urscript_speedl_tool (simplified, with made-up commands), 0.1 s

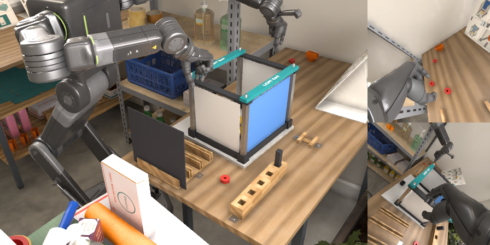R 11 542 1034, 7 100 6, 58 -9 81, 23, tips 15 28 125, 24 66 126, 7 66 126, -10 40 66, -22 39 59. L 374 659 1551, -1 100 0, -50 0 -87, 28, tips 15 -17 124, 15 -76 126, 6 -44 74, -10 -40 66, -22 -39 59. Base. Camera 1629, -3 56 83, 100 5 0

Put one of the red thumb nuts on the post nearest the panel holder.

right: speedl(in_tool([0.000, 0.000, 0.000, 0.00, 0.00, 0.00]), a=5)
right: rq_move(194)
right: set_thumb([0.000, 0.000, 0.000])
right: set_index([0.000, 0.000, 0.000])
right: set_middle([0.000, 0.000, 0.000])
right: set_ring([0.000, 0.000, 0.000])
right: set_little([0.000, 0.000, 0.000])
left: speedl(in_tool([0.002, 0.003, 0.220, 0.00, 0.00, 0.00]), a=5)
left: rq_move(182)
left: set_thumb([0.000, 0.000, 0.000])
left: set_index([0.000, 0.000, 0.000])
left: set_middle([0.000, 0.000, 0.000])
left: set_ring([0.000, 0.000, 0.000])
left: set_little([0.000, 0.000, 0.000])
set_base([0.000, 0.000, 0.00])
